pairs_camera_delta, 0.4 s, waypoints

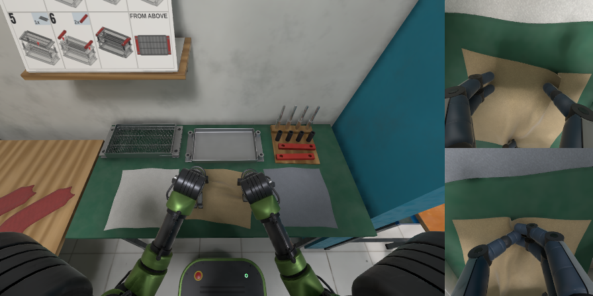R 99 189 790, 0 59 81, -2 81 -59, 0, tips 0 -5 141, 12 1 143, -12 -2 144. L -91 181 788, 0 60 80, 3 -80 60, 80, tips 0 49 145, 12 -48 146, -12 -48 146. Base. Head 0 55. Camera 1573, 0 -57 -82

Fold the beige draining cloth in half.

R: position x=+0 y=+0 z=+1 thumb thumb_x=+0 thumb_y=+12 thumb_z=-6 index index_x=+0 index_y=-9 index_z=-4 middle middle_x=+0 middle_y=-13 middle_z=-7 | L: position x=+0 y=+5 z=+6 grip=-1 thumb thumb_x=+0 thumb_y=+0 thumb_z=+0 index index_x=+0 index_y=+0 index_z=+0 middle middle_x=+0 middle_y=+0 middle_z=+0 | base forward=+0 left=+0 turn_left=+0.0
